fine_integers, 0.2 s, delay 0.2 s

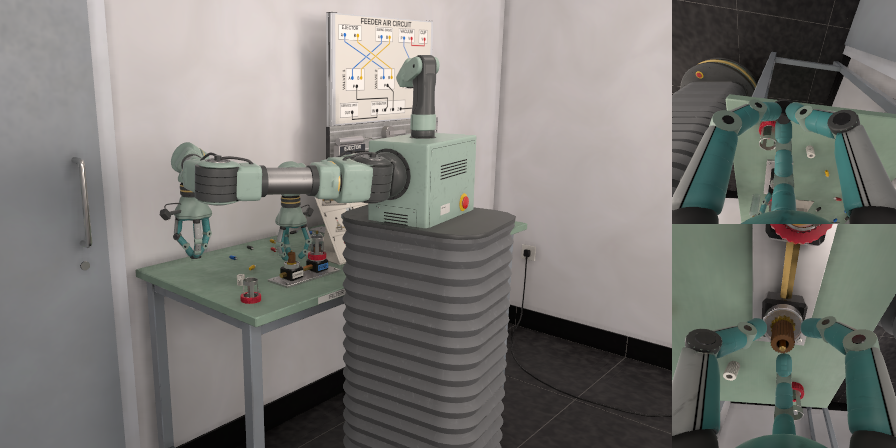R 449 34 87, 0 0 -100, -87 50 0, 40, tips 0 -28 147, 24 14 147, -24 14 147. L 469 398 175, 0 0 -100, 86 50 0, 7, tips 0 11 145, 10 -6 145, -10 -6 145. Base. Camera -776 1480 632, 57 -79 -23, -81 -59 0
44858,3448,8663,15689,-27204,7,3984,0,-2805,14699,2405,1378,14686,-2423,1401,14672,46856,39792,17467,15658,27207,17,701,0,1097,14544,1024,-586,14543,-999,-615,14545,0,0,0

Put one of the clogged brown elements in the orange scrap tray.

44870,3430,8647,15692,-27208,12,2585,0,-1965,14704,1742,988,14692,-1795,1030,14676,46853,39802,17466,15656,27208,17,2512,0,-1302,13038,-2169,1127,11840,2194,1094,11842,11,3,1
